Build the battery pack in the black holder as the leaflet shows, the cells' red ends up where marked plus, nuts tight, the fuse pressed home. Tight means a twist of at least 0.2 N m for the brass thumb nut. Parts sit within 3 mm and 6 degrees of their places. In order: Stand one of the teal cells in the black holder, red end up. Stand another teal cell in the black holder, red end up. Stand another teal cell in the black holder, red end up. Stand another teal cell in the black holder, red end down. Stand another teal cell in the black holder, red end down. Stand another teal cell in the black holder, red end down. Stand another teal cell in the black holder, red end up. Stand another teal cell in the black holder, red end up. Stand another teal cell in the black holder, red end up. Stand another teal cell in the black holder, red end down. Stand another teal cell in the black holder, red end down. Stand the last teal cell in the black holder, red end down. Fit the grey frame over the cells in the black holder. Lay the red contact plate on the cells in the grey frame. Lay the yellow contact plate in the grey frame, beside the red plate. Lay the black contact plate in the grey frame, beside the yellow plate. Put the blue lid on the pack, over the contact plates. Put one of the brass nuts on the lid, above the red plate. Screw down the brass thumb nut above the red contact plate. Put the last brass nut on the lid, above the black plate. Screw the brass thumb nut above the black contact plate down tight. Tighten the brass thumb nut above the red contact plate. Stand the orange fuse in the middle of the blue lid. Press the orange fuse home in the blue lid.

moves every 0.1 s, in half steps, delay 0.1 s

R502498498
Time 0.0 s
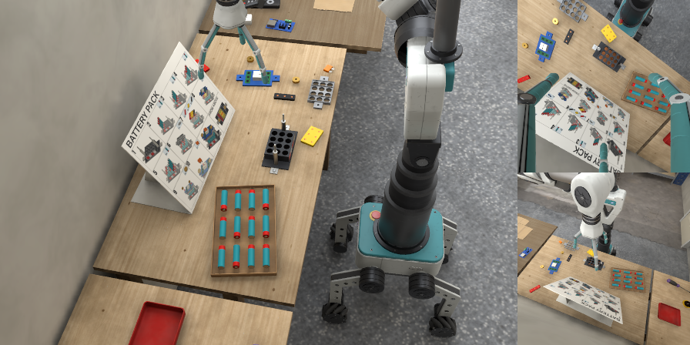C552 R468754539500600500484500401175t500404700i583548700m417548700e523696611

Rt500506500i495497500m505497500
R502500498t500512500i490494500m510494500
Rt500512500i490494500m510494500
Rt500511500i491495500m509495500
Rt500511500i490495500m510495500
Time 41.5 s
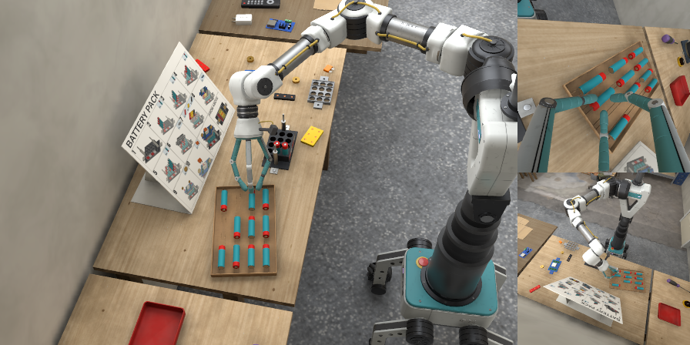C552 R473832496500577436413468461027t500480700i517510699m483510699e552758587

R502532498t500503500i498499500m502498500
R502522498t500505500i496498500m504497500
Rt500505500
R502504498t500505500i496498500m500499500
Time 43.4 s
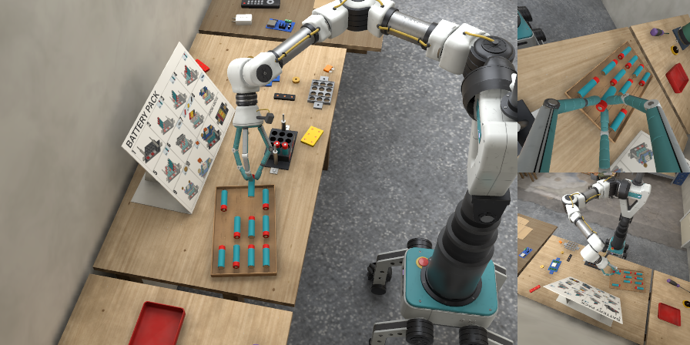C552 R474820500502578437404484477015t500486699i510506698m487509699e553752588

R518404557516586417500t500507498i497500500m508489496
R518434559520592412500t500508497i496499499m510488495
R518462559522594412500t500509497i496498499m512487494e499448486
R518480559524596412500e497452482
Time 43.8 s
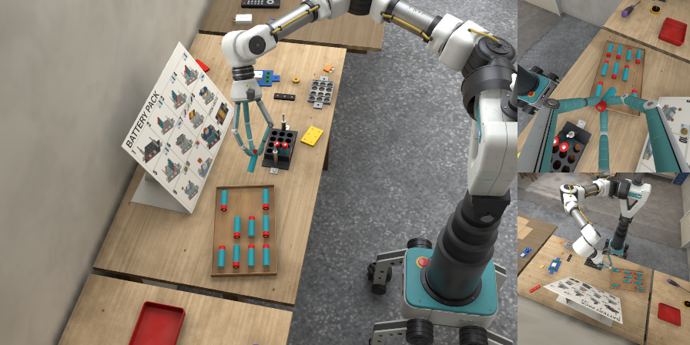C552 R477806510510580441408530525014t500486699i509506698m486508699e554738588

R519488561528596414500i497499499m511488495
R519494561530596416500
R519496561532598419500t499507498i500501500m509489495
R519496561536598421500t499508498i499500500m510488495
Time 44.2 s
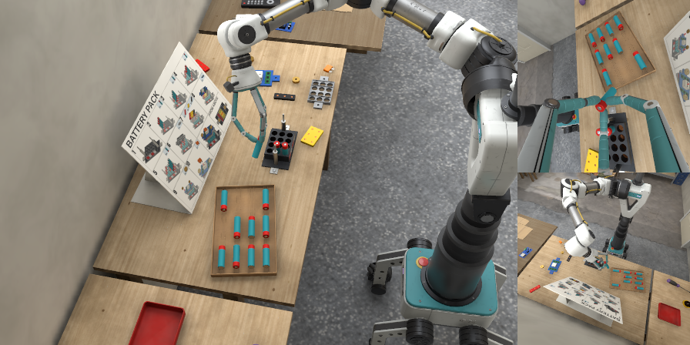C552 R480805520519582446457557570014t500486699i509505698m486508699e554731586

R519496561536596423500t499509497i498499499m511487494e493494488
R518496557537592427500t499510496e489510491
R516498549533580437500t499509497e491510493
R513498539528564450500e491506491
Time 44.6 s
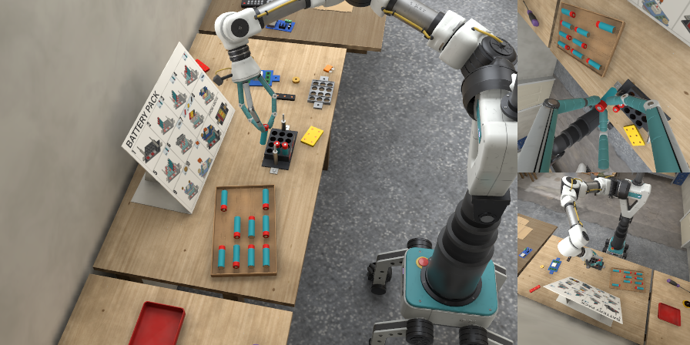C552 R483805531526582450523545586014t500486698i509505697m486508699e554728584

R510496525522542466500t499509497i499500500
R507498512513524481500t499506498i503502501m508491496
hold
Ri502501501
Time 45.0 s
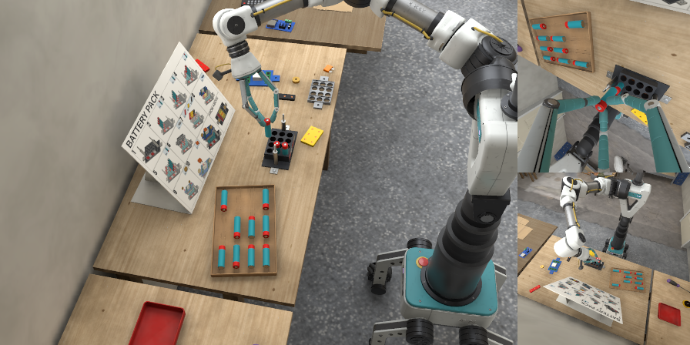C552 R485805535530582452551529581016t500486699i511506698m486508699e553728583

Rt500507498i495497498m510492496
Rt500504499i498498499m506495498
R502500496500498500500i499499500m506494498
R502518494496492498500t500505499i499500500m507492497
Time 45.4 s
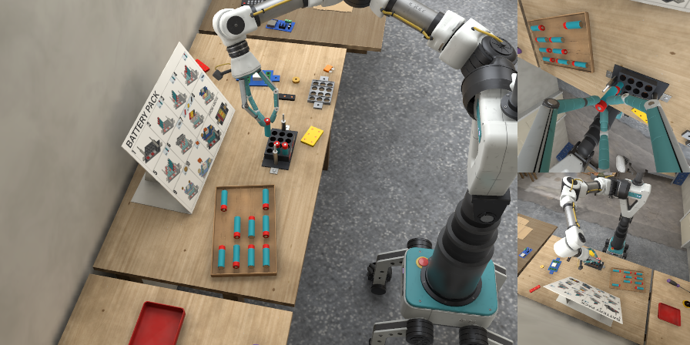C552 R485805535530583452552528581015t500486699i510506698m487508699e553728583

R502540494494486496500t500507498i497499499m508491496
R500560494494486496500
R500568496
R502566496
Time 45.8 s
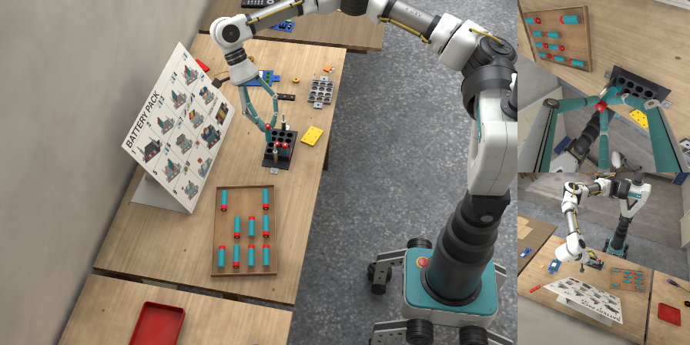C552 R485812535535581452547529583015t500486699i510506698m487508699e550733581

R504556498
R504536498
R502518498
hold
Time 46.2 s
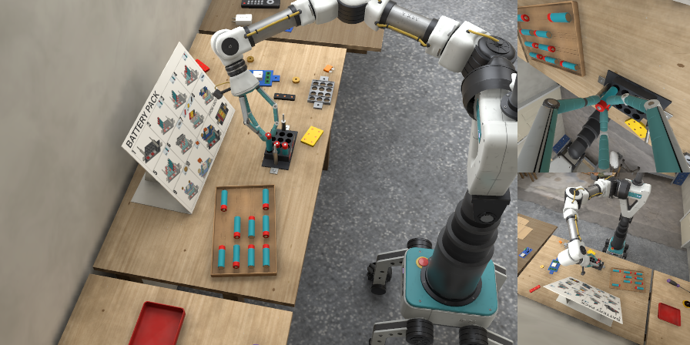C552 R485820535536580452546530584015t500486699i510506698m487508699e548739580

hold
hold
Ri499499500m508491496
R504498498504500504500
R506498496506500506500
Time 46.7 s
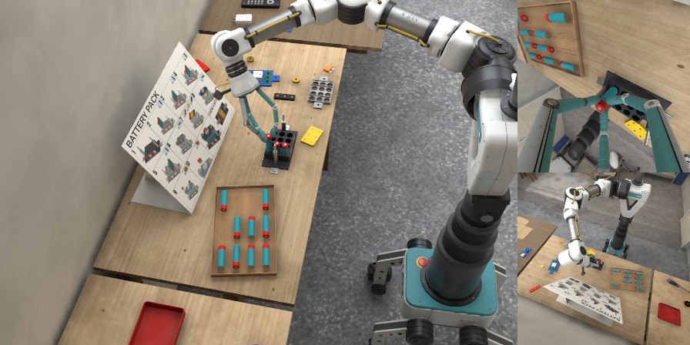C552 R485821535535580452546530584015t500486699i511506698m487508699e548739580

R506500496e504488502
R506504496
R502508498
R502510498
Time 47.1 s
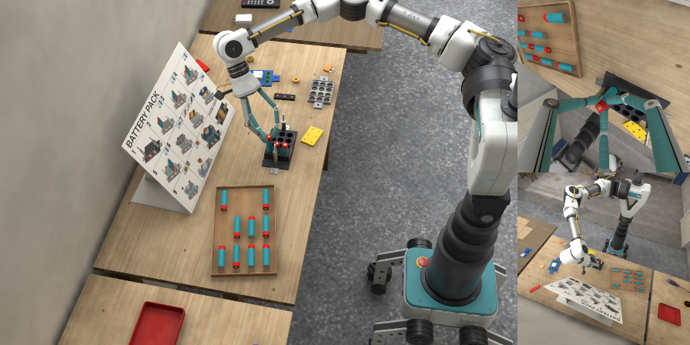C552 R485822535533582454545529584015t500486699i511506698m487508699e549737581

R504510498
R504512498
R502512498
R502512498
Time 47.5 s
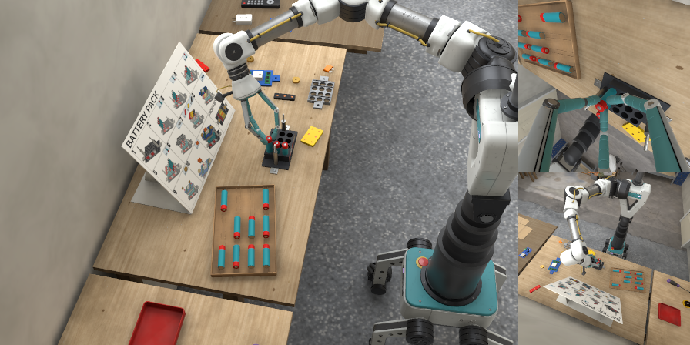C552 R485824535533582454545529585015t500486699i511506698m487508699e549738581

R502512498
R502512498
R502512498
R502510498
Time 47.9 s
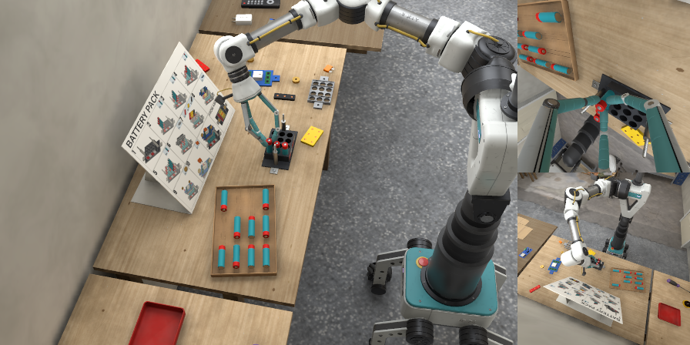C552 R485827535534582454545529584015t500486699i511506698m487508699e549739581

R502506498
hold
hold
hold
Rt500505498i499500499m506493497
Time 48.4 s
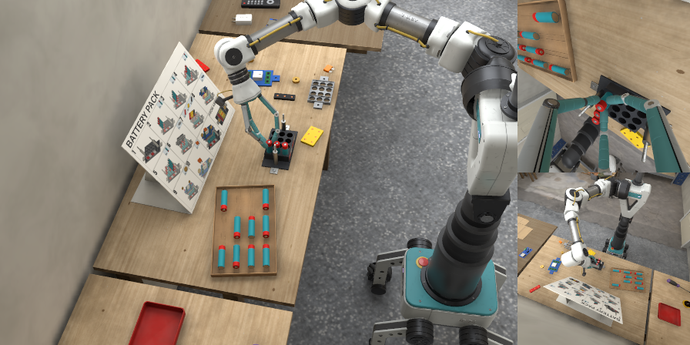C552 R485828535533582454545529584015t500486699i511506698m487508699e548740581

Rt500502499i499500500m502498499
Rt500499500i501500500m499500500
Rt500499500i501501500m499500500
R502494498t500498500i502501500m499500500
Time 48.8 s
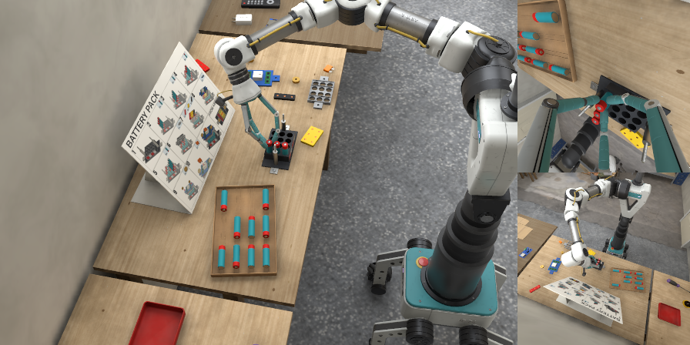C552 R485828535533582454545529584017t500484699i511506698m486509699e548740581

R496472500498496504500m499500500
R490450501495490508500t500498500i502501500m498501500
R477450488484468527500i502501500
R469466466473444546500i503501501e496510496
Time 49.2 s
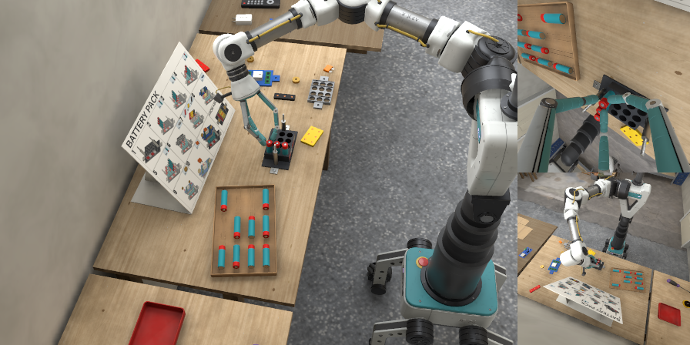C552 R484825535533582454543530585021t500483699i513507698m484510699e549739581

R462484449465422563500t500499500i503502501e491520493
R457492437461410573500t500498500e493526492
R455496433462406579500i502502501m499500500e491534493
R455498433464404583500e489540493
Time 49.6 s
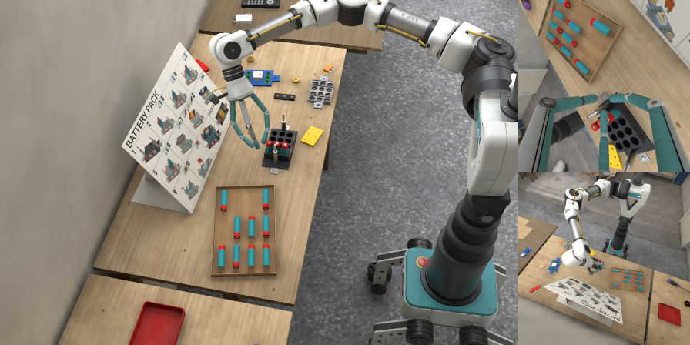C552 R477821527525583450489554584026t500480699i516509699m483510699e548741580

R455498433466404585500e491540493
R453498431468404587500t500500501e489542489
R453500431472406588500e489542487
R453504431475406590500e487546483
